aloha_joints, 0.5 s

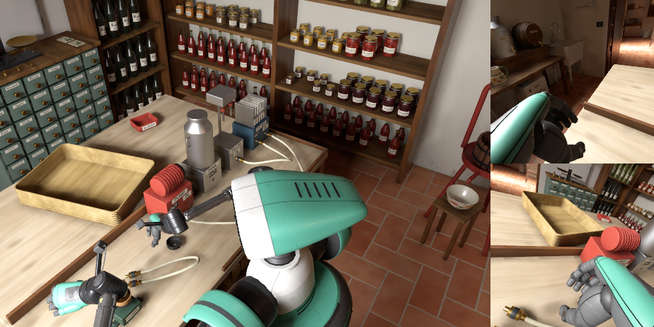R joints 82 27 -82 107 32 -95 113, 542 -14 134, 24 21 -95, 83 -55 9, 31, tips 15 24 124, 21 70 125, 4 70 126, -12 71 121, -28 72 109. L joints 78 83 -68 134 38 -78 116, 508 302 219, 49 -22 -84, -60 -78 -15, 32, tips 15 -23 125, 21 -70 125, 4 -70 125, -12 -70 122, -27 -73 109. Torso joints 250. Base. Camera -273 563 1192, 47 -64 -61, -81 -59 0
[1.354, 1.441, -1.182, 2.334, 0.667, -1.356, 2.025, 0.33, 0.015, -0.023, 0.125, 0.021, -0.070, 0.125, 0.004, -0.070, 0.125, -0.012, -0.070, 0.122, -0.027, -0.073, 0.109, 1.431, 0.463, -1.428, 1.871, 0.560, -1.665, 1.976, 0.33, 0.015, 0.024, 0.124, 0.021, 0.070, 0.125, 0.004, 0.070, 0.126, -0.012, 0.071, 0.121, -0.028, 0.072, 0.109, 0.250, 0.000, 0.000, 0.000]

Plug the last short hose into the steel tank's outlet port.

[1.352, 1.442, -1.183, 2.333, 0.666, -1.353, 2.025, 0.33, 0.015, -0.023, 0.125, 0.021, -0.070, 0.125, 0.004, -0.071, 0.125, -0.012, -0.070, 0.122, -0.027, -0.073, 0.109, 1.354, 0.260, -1.504, 1.638, 0.477, -1.584, 1.985, 0.33, 0.015, 0.023, 0.124, 0.021, 0.070, 0.125, 0.004, 0.071, 0.126, -0.012, 0.071, 0.121, -0.027, 0.072, 0.109, 0.250, 0.000, 0.000, 0.000]
